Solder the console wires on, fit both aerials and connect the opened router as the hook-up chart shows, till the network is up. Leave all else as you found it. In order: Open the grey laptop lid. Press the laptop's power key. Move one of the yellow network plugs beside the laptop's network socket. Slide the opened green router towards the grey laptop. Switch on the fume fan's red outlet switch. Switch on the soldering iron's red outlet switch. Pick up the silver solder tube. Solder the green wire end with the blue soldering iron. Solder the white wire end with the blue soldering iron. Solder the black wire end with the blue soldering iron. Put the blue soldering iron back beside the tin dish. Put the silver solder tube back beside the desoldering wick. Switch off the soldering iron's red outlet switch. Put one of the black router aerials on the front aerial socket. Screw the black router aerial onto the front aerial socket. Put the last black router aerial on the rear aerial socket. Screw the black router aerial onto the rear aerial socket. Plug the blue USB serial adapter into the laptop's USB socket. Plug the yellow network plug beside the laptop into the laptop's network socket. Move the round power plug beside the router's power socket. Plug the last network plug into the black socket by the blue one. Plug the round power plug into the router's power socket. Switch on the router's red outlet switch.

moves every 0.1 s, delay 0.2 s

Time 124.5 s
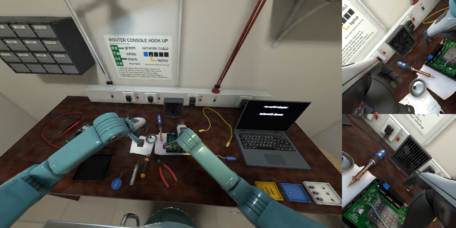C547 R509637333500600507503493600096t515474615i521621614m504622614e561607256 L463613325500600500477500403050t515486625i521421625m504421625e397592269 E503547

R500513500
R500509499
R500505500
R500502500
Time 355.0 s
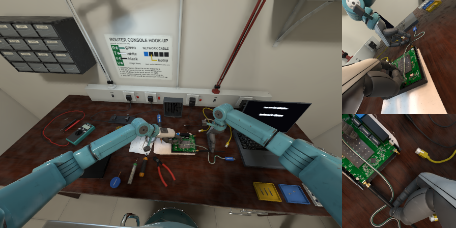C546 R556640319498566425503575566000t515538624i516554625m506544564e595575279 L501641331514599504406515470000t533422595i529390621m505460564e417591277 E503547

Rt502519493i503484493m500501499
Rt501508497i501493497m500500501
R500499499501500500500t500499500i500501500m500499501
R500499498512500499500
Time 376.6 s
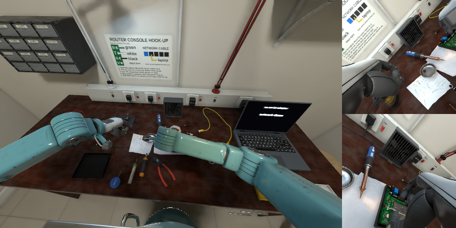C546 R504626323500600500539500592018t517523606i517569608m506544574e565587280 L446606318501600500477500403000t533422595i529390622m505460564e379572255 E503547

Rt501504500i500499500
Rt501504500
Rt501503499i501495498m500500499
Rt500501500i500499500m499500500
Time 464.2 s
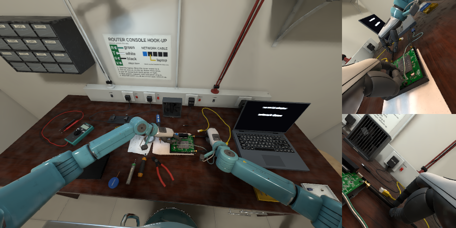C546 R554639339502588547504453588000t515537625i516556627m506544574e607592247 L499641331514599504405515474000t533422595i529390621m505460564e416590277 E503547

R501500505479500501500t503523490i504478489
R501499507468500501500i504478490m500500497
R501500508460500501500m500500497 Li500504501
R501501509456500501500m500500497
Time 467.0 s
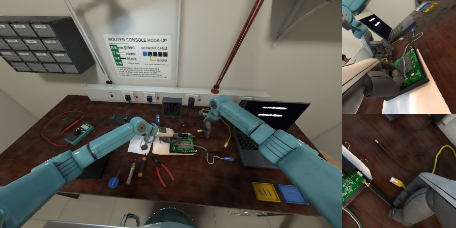C546 R554640341498581442503558581002t515534624i517558625m506545562e587575283 L499641331515599504405515474000t533422595i529391622m505460564e416590277 E503547

R500500496525501499500i499501501m500497506
R501499494533500499500m500499507
R500499492538500499500i499502500
R499500492540500499500m500501504
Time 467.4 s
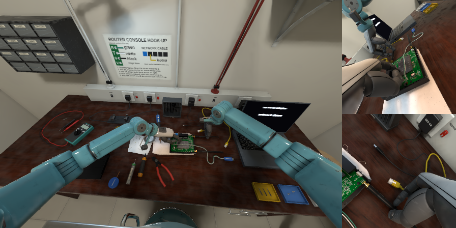C546 R554640340499595469504531595003t515533624i516560626m506543567e600580272 L499641331515599504405515474000t533422595i529391622m505460564e416590277 E503547

R499501493540500499500e516519455
R499502494537499499500m500500502
R499502494534499499500m500500502 Li499501500
R499502496522500499500m500500502
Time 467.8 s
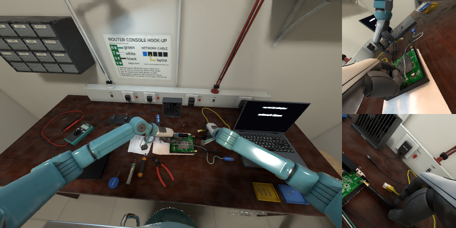C546 R554639340501597525504475597004t515533624i515561625m507543572e607588253 L499641331515599504405515474000t533422595i529391622m505460564e416590277 E503547

R499502498509500499500
Rt500499500
hold
hold
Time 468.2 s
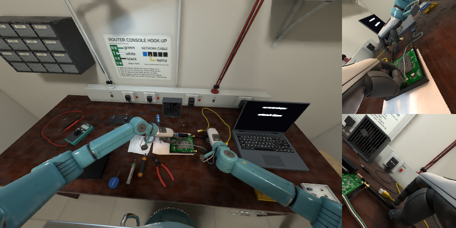C546 R554639339502587549503451587004t515533624i515561625m507543574e606593247 L499641331514599504405515474000t533422595i528390621m505460564e416590277 E503547

hold
Rt499498500
hold
Li500502501
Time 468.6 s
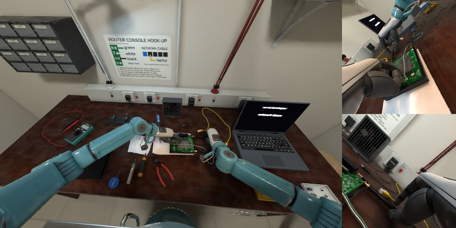C546 R554639339502587549503451587003t516534624i515561625m507543574e606593247 L499641331514599504405515474000t533422595i528390621m505460564e416590277 E503547

hold
Rt499497501
hold
hold
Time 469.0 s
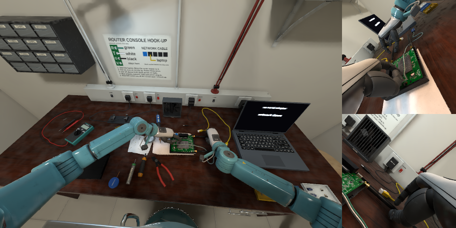C546 R554640339502587549503451587004t515533624i515561625m507543574e606593247 L499641331514599504405515474000t533422595i529390621m505460564e416590277 E503547

Rt500503500i501495500
hold
Rt500504500
R500501500t499503500i500495500
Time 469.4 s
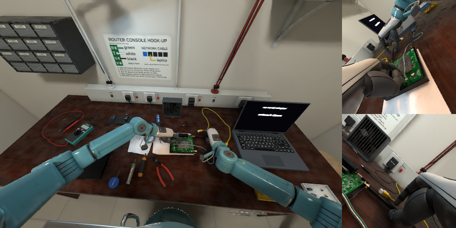C546 R554640339502587549503451587002t515534624i516559626m507543574e606593247 L499641331514599504405515474000t533422595i529390621m505460564e416590277 E503547

Rt499498500i500495500
Rt500504499i501494498
R500500502491500500500t501513495i502486494m500500497
R501499504478500501500t503522491i504480490
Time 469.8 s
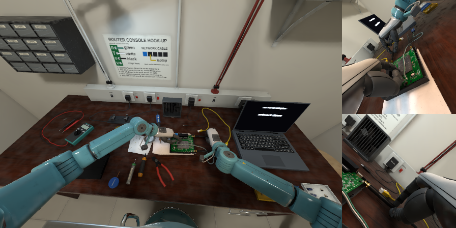C546 R554640339502587549503451587000t515536624i516556626m507543574e606593246 L499641331514599504405515474000t533422595i529390621m505460564e416590277 E503547

R501499507469500501500t503522491i504480490m500500497e504477538
R500499507465500501500t502522491i504480490m500500497
R500500506464500501500t502523491m500500497 Li500502501
R500500506464500502500i504481491m500500497
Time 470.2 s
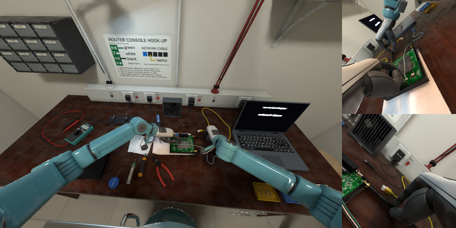C546 R554640340501598519504481598000t516537624i517553625m507543571e606585260 L499641331514599504405515474000t533422595i529390621m505460564e416590277 E503547

R500501507465500502500t502524490i503482492m500500497
R500502507465500502500
R499501504474500502500m500500497
R498500501487500501500
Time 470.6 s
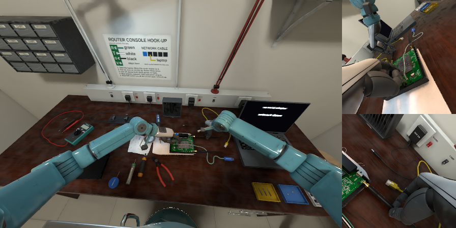C546 R554640341499595468504532595000t516536624i518552624m507544567e596578277 L499641331514599504405515474000t533422595i529390621m505460564e416590277 E503547

hold
Rm500501498
hold
hold
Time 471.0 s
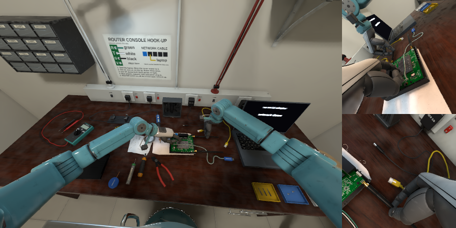C546 R554640341498587452504549587000t516536624i519553625m507544565e592576280 L499641331515599504405515474000t533422595i529391622m505460564e416590277 E503547

hold
Li500501500
hold
hold
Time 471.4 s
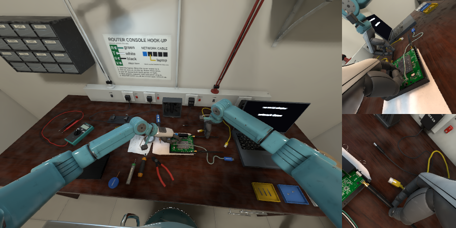C546 R554640341498587452504548587000t516536624i519553625m507545563e592576280 L499641331515599504405515474000t533422595i529391622m505460564e416590277 E503547

Rt501515494i500489495
R498500499502500500500t500503499i500498499
R498499498506500500500t500499500i500501500
R498497497511500500500t500498500i501501500 L500500500
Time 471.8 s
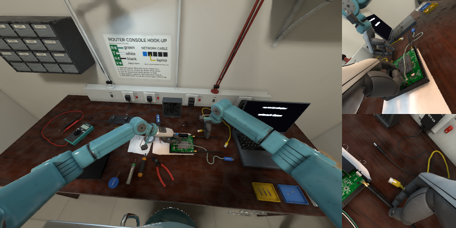C546 R554640341498588452504548588000t516536624i519553625m507545563e592577280 L499641331514599504405515474000t533422595i529390621m505460564e416590277 E503547

R499492496514500500500t500498500i500501500 L499492499i499500501
R500485497514500500500t500497500i500502500 L499482498500499501500
R500481497514500500500t500494500i499507500m500499503 L498473498500498501500
R500479497515500499500i498508500m500500506 L498470498500498500500i500500499
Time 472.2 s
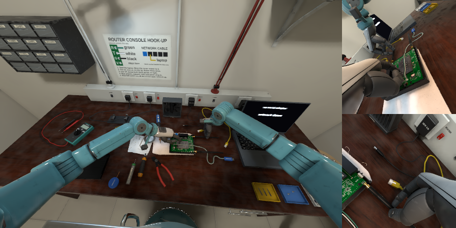C546 R554637340499594466504534594001t516534624i519555625m507545563e599578274 L499639331514599504405514473000t533422595i529390622m505460564e415589277 E503547

R500478497516500499500t499497500i497507500m500500506e518496487 L498473498500498500500
R500476497516500499500m500500506 L499479498500498500500
R500478496514500500500m500500505 L500488499
R500482496512500500500m500500502
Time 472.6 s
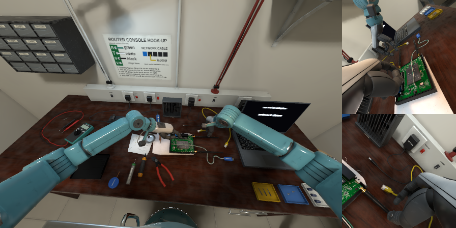C546 R554628340500599488504512599009t516529624i517563625m507544569e607577269 L498627330513599504406514471000t533422595i528391621m505460564e412586279 E503547

R499490498507500500500i499500500m499500502
Rm499500502
hold
hold
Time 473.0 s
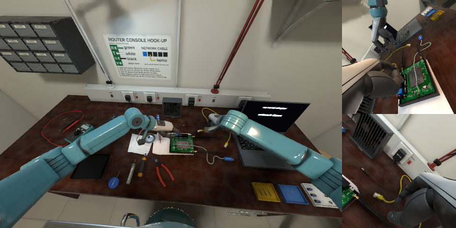C546 R554622339500600503504497600010t515529624i516564625m506544572e609577266 L498625330513599504406514470000t533422595i528390621m505460564e412586279 E503547

hold
hold
hold
hold
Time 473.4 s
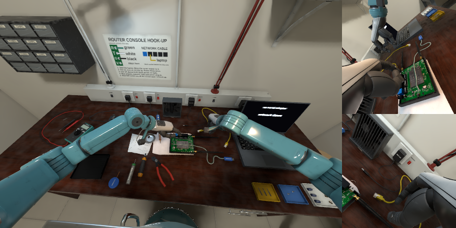C546 R554622339500600502504498600010t515529624i515564625m506544574e609577266 L498625330513599504406514470000t533422595i528390621m505460564e412586279 E503547

hold
hold
hold
hold
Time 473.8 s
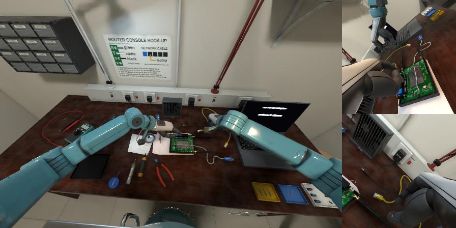C546 R554622339500600502504498600010t515529624i515564625m506544574e609577266 L498625330513599504406514470000t533422595i528390621m505460564e412586279 E503547

hold
hold
hold
hold
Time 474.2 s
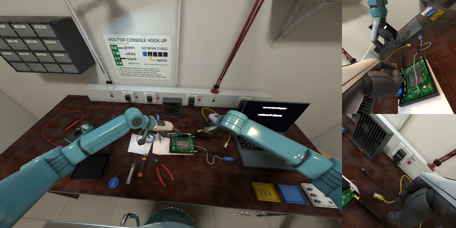C546 R554622339500600502504498600010t515529624i515564625m506544574e609577266 L498625330513599504406514470000t533422595i528390621m505460564e412586279 E503547

hold
hold
hold
hold
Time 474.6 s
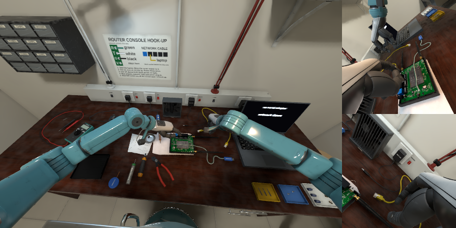C546 R554622339500600502504498600010t515529624i515564625m506544574e609577266 L498625330513599504406514470000t533422595i528390621m505460564e412586279 E503547

hold
hold
hold
hold
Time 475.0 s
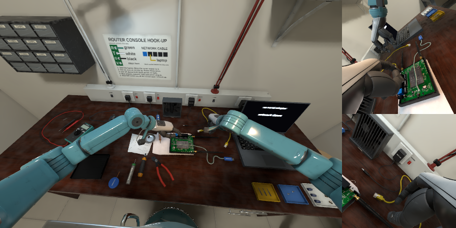C546 R554622339500600502504498600010t515529624i515564625m506544574e609577266 L498625330513599504406514470000t533422595i528390621m505460564e412586279 E503547

hold
hold
hold
hold
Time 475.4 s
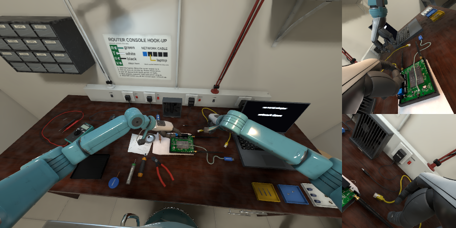C546 R554622339500600502504498600010t515529624i515564625m506544574e609577266 L498625330513599504406514470000t533422595i528390621m505460564e412586279 E503547

hold
hold
hold
hold
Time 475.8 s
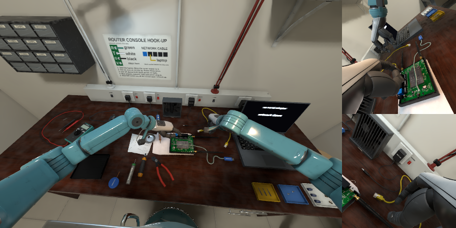C546 R554622339500600502504498600010t515529624i515564625m506544574e609577266 L498625330513599504406514470000t533422595i528390621m505460564e412586279 E503547

hold
hold
hold
hold
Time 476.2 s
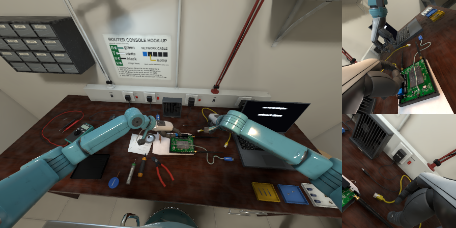C546 R554622339500600502504498600010t515529624i515564625m506544574e609577266 L498625330513599504406514470000t533422595i528390621m505460564e412586279 E503547

hold
hold
hold
hold
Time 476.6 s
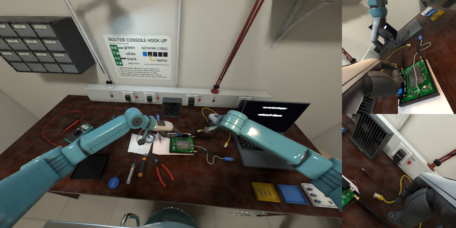C546 R554622339500600502504498600010t515529624i515564625m506544574e609577266 L498625330513599504406514470000t533422595i528390621m505460564e412586279 E503547

hold
hold
hold
hold
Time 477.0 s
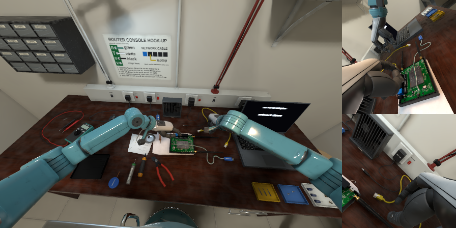C546 R554622339500600502504498600010t515529624i515564625m506544574e609577266 L498625330513599504406514470000t533422595i528390621m505460564e412586279 E503547

hold
hold
hold
hold
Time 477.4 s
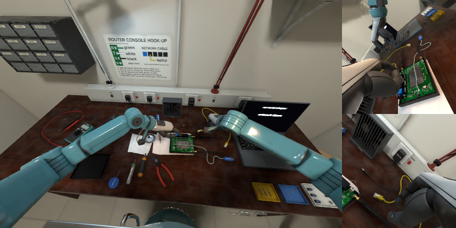C546 R554622339500600502504498600010t515529624i515564625m506544574e609577266 L498625330513599504406514470000t533422595i528390621m505460564e412586279 E503547

hold
hold
hold
hold
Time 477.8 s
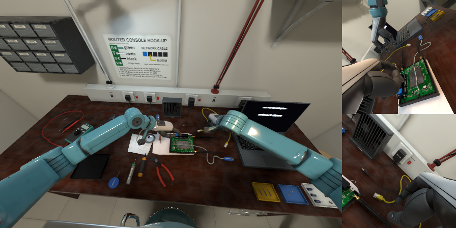C546 R554622339500600502504498600010t515529624i515564625m506544574e609577266 L498625330513599504406514470000t533422595i528390621m505460564e412586279 E503547

hold
hold
hold
hold
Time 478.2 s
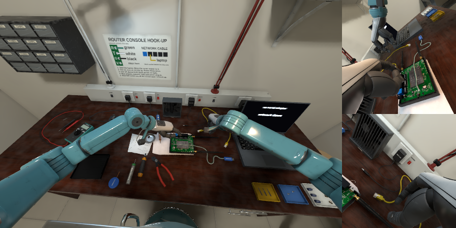C546 R554622339500600502504498600010t515529624i515564625m506544574e609577266 L498625330513599504406514470000t533422595i528390621m505460564e412586279 E503547

hold
hold
hold
hold
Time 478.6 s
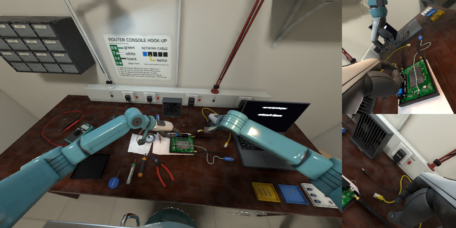C546 R554622339500600502504498600010t515529624i515564625m506544574e609577266 L498625330513599504406514470000t533422595i528390621m505460564e412586279 E503547

hold
hold
hold
hold
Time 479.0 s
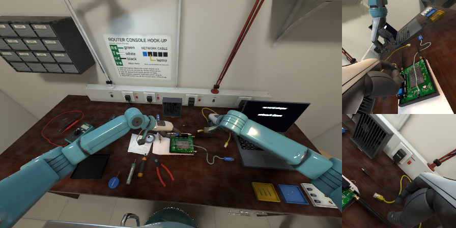C546 R554622339500600502504498600010t515529624i515564625m506544574e609577266 L498625330513599504406514470000t533422595i528390621m505460564e412586279 E503547

hold
hold
hold
hold
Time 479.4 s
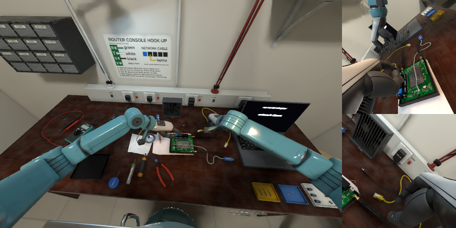C546 R554622339500600502504498600010t515529624i515564625m506544574e609577266 L498625330513599504406514470000t533422595i528390621m505460564e412586279 E503547

hold
hold
hold
hold
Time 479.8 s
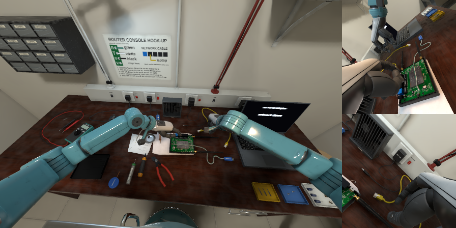C546 R554622339500600502504498600010t515529624i515564625m506544574e609577266 L498625330513599504406514470000t533422595i528390621m505460564e412586279 E503547

hold
hold
hold
hold
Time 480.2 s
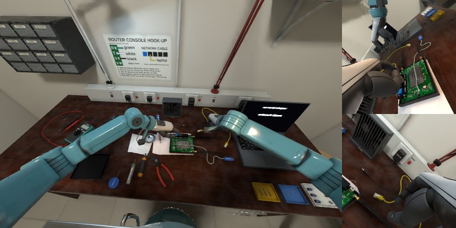C546 R554622339500600502504498600010t515529624i515564625m506544574e609577266 L498625330513599504406514470000t533422595i528390621m505460564e412586279 E503547

hold
hold
hold
hold
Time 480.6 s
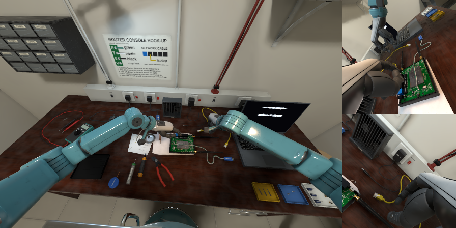C546 R554622339500600502504498600010t515529624i515564625m506544574e609577266 L498625330513599504406514470000t533422595i528390621m505460564e412586279 E503547

hold
hold
hold
hold
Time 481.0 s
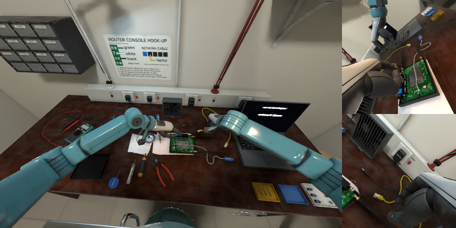C546 R554622339500600502504498600010t515529624i515564625m506544574e609577266 L498625330513599504406514470000t533422595i528390621m505460564e412586279 E503547

hold
hold
hold
hold
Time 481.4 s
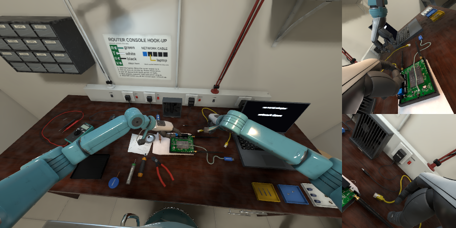C546 R554622339500600502504498600010t515529624i515564625m506544574e609577266 L498625330513599504406514470000t533422595i528390621m505460564e412586279 E503547

hold
hold
hold
hold
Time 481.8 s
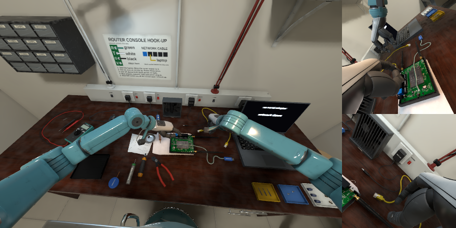C546 R554622339500600502504498600010t515529624i515564625m506544574e609577266 L498625330513599504406514470000t533422595i528390621m505460564e412586279 E503547

hold
hold
hold
hold
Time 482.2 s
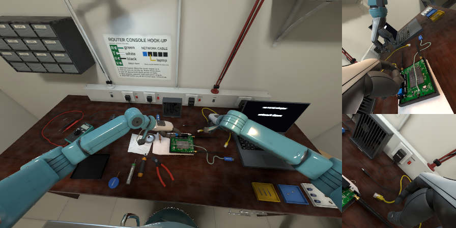C546 R554622339500600502504498600010t515529624i515564625m506544574e609577266 L498625330513599504406514470000t533422595i528390621m505460564e412586279 E503547

hold
hold
hold
hold
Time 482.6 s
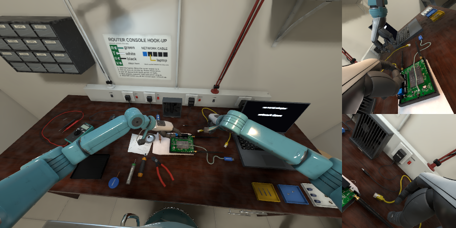C546 R554622339500600502504498600010t515529624i515564625m506544574e609577266 L498625330513599504406514470000t533422595i528390621m505460564e412586279 E503547

hold
hold
hold
L498507498
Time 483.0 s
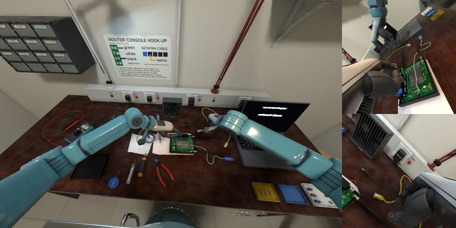C546 R554622339500600502504498600010t515529624i515564625m506544574e609577266 L498625330513599504406514470000t533422595i528390621m505460564e412586279 E503547

L496514495
L495519493
L496520493500501500500
L496520494
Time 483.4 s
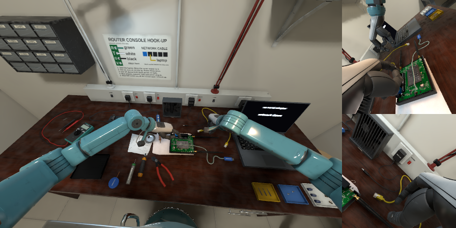C547 R554622339500600502504498600010t515529624i515564625m506544574e609577266 L497629328513599504406514470000t533422595i528390621m505460564e411588276 E503547

L496518494
L497515495
L499511497
hold
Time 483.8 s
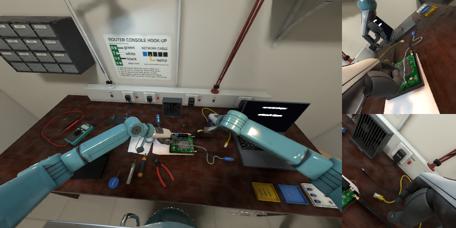C547 R554622339500600502504498600010t515529624i515564625m506544574e609577266 L495637326513599504405514471000t533422595i528390621m505460564e410590273 E503547

L500501500
L500500500
L500501500
L500502500
